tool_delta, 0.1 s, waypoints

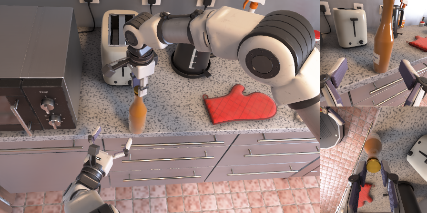R 0 651 498, 0 100 0, -52 0 85, 28. L -68 782 404, 35 8 93, 94 0 -35, 96. Camera 903, 8 83 55, 100 -10 0

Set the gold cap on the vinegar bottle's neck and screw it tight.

R500500510500500501472 L500500500499499501500
